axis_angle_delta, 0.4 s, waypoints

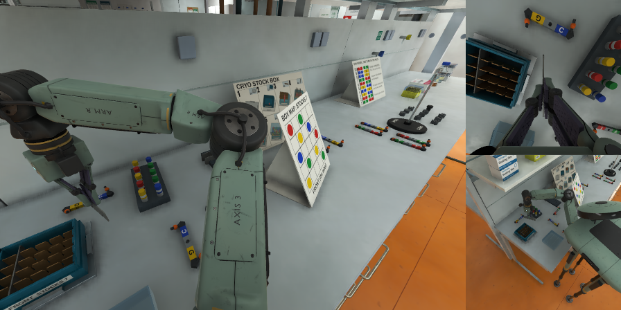R 645 182 115, 0 -1 -100, 59 -81 0, 1. Base. Camera 238 -32 453, 76 -30 -57, -36 -93 0

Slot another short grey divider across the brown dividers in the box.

position: -6.3 10.0 -0.4; rotation: 0.01 0.00 -1.00 18.6; gripper: 0.1
base: 0.0 0.0 0.0
